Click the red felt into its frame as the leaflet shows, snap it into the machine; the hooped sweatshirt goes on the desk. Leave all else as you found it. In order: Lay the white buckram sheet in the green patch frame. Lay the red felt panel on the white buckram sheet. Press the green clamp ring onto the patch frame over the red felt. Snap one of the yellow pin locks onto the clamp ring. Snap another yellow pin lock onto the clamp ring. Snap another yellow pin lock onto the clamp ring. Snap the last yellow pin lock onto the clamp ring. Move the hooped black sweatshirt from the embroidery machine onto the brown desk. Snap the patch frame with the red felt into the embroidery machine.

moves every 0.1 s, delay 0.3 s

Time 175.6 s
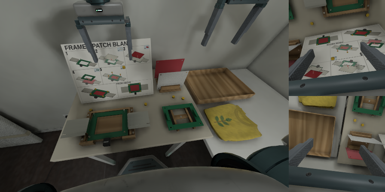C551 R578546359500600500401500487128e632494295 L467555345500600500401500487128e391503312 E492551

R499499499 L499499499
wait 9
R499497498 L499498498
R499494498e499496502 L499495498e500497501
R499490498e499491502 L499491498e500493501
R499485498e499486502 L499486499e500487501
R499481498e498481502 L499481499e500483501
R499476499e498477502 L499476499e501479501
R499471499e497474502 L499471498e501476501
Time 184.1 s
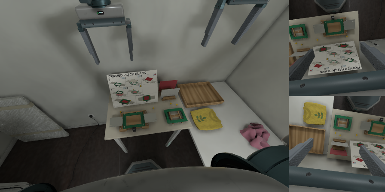C551 R578546359500600500401500487128e632494294 L469558345504600499401504484128e389505312 E492551

L521524501496489484500
L524525502494487482500
L527526501493485480500
L529525501491483478500e483539502
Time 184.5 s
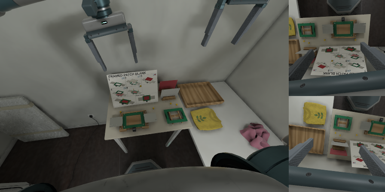C551 R578546359500600500401500487128e632494294 L476566346521598496406519472128e386513314 E492551

L529524501490481477500
L529522502488479475500
L529520503486477474500
L528518504484475473500
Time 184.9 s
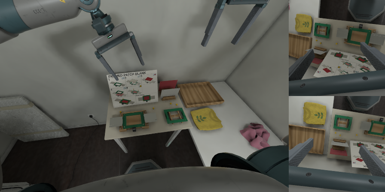C551 R578546359500600500401500487128e632494294 L486575347546589492421537451128e380525315 E492551

L525516506482474472500
L521513507480473472500
L516511510478472471500
L511508511476471470500
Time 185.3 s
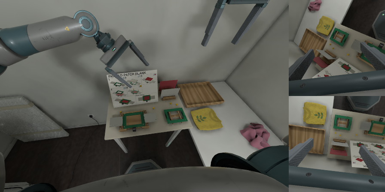C551 R578546359500600500401500487128e632494294 L495580348569572494447544427128e373542313 E492551

L505507514475471469500
L497506516474471469500
L489507518473470469500e481554469
L481508519472470469500e481553465
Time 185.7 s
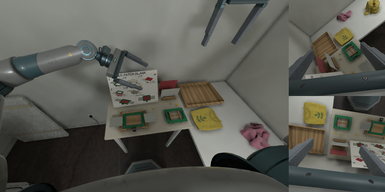C551 R578546359500600500401500487128e632494294 L500584353591540507495529404128e366559306 E492551

L474510520472470468500
L466512519472471468500
L458515518473471468500
L450518516474471468500e485540456
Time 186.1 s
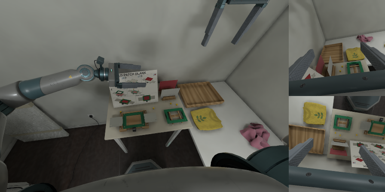C551 R578546359500600500401500487128e633494294 L495587359595516528528496404128e359575296 E492551

L444521513475471469500e486537454
L439524508477472469500e487532454
L436526504478472470500e489527455
L433528499480473470500e489522456
